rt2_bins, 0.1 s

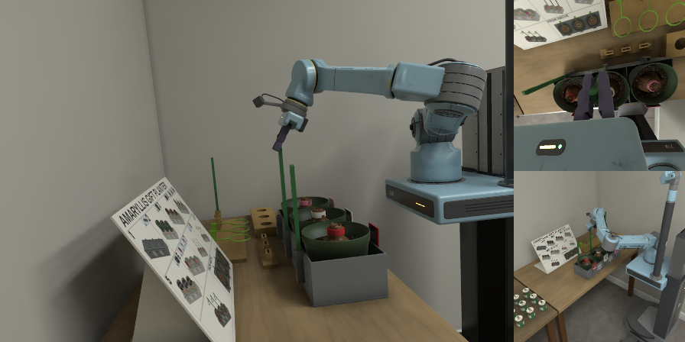R 583 178 318, 50 1 -86, 1 -100 0, 8. Base. Camera 684 1058 369, -5 -99 -12, -99 6 -9

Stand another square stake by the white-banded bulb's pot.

0 128 128 128 128 128 128 255 128 128 128
